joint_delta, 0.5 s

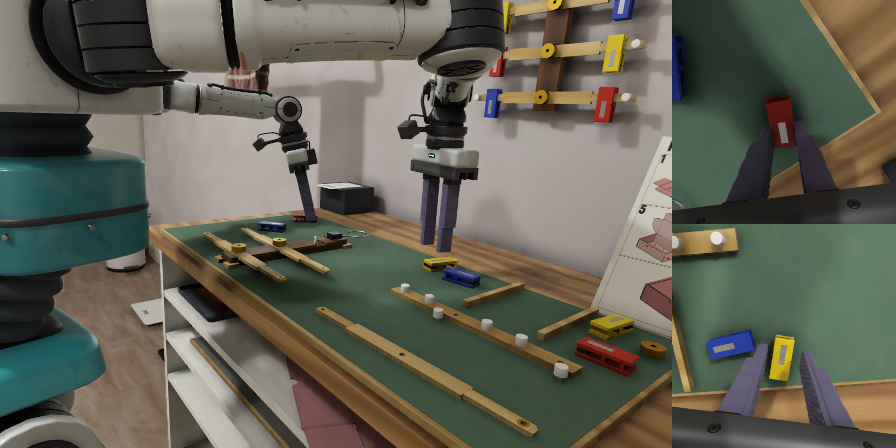R joints 97 43 -106 75 -82 80 -122, 556 -305 65, 0 0 -100, 46 89 0, 38. L joints 82 10 -86 42 87 -72 -16, 664 92 30, 17 -18 -97, 72 69 0, 24. Torso joints 342. Base. Camera -180 -663 279, 76 61 -23, 63 -78 4

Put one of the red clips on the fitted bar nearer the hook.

R499500500499500499500500 L531565534609535423325494 T501 B500500500
